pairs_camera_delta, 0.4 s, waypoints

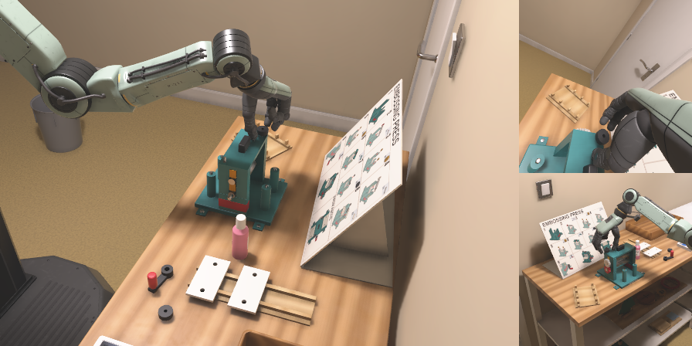R 7 -107 1126, -3 79 61, 65 -45 61, 45, tips 19 25 148, 31 89 149, 8 88 150, -13 48 79. Camera 774, 5 -79 -61

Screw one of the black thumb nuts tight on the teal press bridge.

position x=+21 y=+5 z=-3 rotation rx=-0.2 ry=+0.1 rz=+0.7 grip=+3 thumb thumb_x=+0 thumb_y=-3 thumb_z=+1 index index_x=+0 index_y=+0 index_z=+0 middle middle_x=+0 middle_y=+0 middle_z=+0 ring ring_x=+0 ring_y=+0 ring_z=+0
